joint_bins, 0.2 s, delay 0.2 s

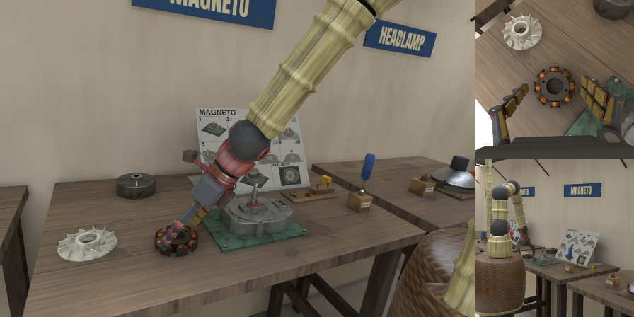R joints -65 5 61 82 -81 -1 -101, 297 579 36, 20 47 -86, 92 -40 -1, 115. Torso joints 261. Base. Camera -292 526 405, 95 -10 -30, -8 -99 10

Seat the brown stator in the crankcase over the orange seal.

128 127 130 127 128 128 128 165 128 128 128 128
